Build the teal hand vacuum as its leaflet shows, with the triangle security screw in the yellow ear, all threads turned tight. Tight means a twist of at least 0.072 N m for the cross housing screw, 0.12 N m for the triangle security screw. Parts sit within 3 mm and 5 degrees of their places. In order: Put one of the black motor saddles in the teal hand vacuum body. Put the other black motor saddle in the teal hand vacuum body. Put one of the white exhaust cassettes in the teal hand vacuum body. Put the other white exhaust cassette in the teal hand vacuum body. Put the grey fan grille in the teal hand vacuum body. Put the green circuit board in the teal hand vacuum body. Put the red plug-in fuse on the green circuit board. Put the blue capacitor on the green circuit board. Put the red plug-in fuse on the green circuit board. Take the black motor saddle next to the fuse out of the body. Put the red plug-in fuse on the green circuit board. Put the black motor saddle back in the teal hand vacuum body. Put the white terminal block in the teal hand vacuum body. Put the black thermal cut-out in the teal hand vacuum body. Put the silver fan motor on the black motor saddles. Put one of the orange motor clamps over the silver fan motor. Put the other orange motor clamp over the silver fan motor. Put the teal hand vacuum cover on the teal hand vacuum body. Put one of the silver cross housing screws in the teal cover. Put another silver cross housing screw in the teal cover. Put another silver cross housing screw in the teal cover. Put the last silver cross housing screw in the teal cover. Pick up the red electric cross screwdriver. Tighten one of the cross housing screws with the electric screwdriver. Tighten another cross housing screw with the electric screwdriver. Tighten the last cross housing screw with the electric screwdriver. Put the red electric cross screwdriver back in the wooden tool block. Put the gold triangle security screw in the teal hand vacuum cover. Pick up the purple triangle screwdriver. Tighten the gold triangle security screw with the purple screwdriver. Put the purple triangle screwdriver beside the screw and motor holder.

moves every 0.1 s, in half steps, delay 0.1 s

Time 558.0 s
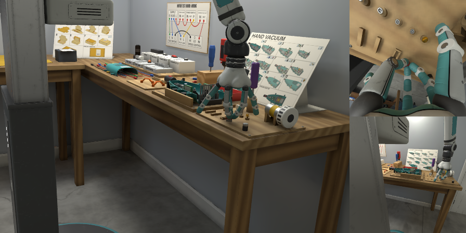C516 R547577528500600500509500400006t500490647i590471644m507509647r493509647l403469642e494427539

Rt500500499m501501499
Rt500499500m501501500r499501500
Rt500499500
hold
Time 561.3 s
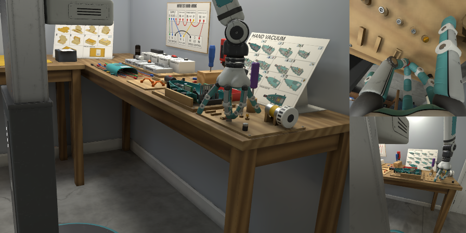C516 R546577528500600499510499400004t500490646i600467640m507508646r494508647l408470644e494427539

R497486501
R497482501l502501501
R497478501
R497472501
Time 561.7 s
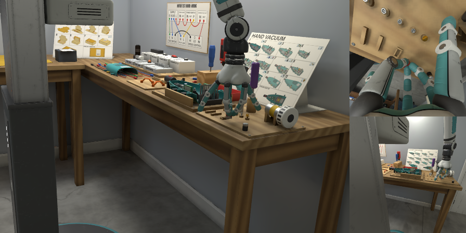C516 R546573528500600499510499401004t500490646i600467640m507508646r494508647l410471645e493424539

R497462501
R497452505
R491444523500496500500
R483442543502492501500
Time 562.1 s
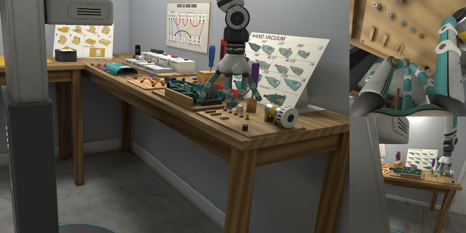C516 R546564530500600499511499401004t500490646i600467640m507508646r494508647l410471645e488417541

R473450563502490501500
R468462574500490500500
R467472581500488500500
R467480583502488501500
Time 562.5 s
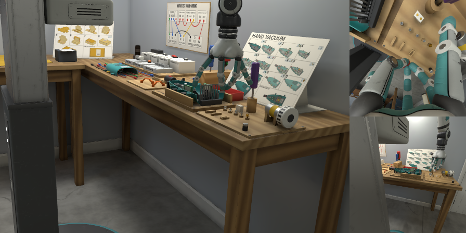C516 R540555545500600500519500402004t500490646i600467640m507508646r494508647l410471645e482408550

R467486583502488501500
R466488582500486500500
R465492584500486500500
R466494585502486501500
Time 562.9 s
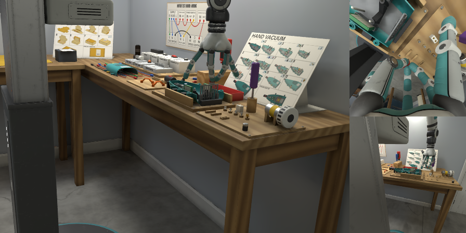C516 R533553564500600499529499404004t500490646i600467640m507508646r494508647l410471645e478404560

R467498583502484501500
R466502582502486501500
R466506582502486501500
R466510582502486501500
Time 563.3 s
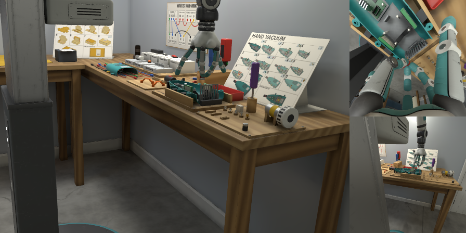C516 R526553583500600500540500408004t500490646i600467640m507508646r494508647l410471645e476403570

R467514583502486501500
R469516582502488501500
R470522575502490501500
R471530569502490501500
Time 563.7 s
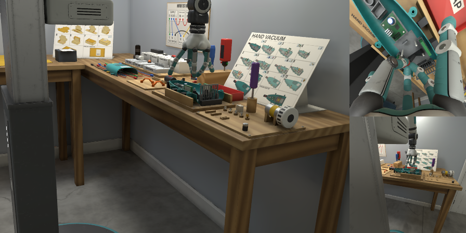C516 R519558601499600500548500412004t500490646i600467640m507508646r494508647l410471645e475405581

R477534556500492500500
R482536541501492498500
R490534524
R495528509502498501500
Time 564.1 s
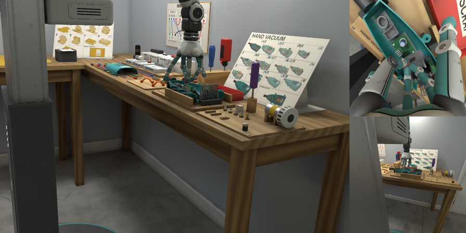C516 R515566611499600500553500415004t500490646i600467640m507508646r494508647l410471645e476411589

R497516501
hold
hold
hold
hold
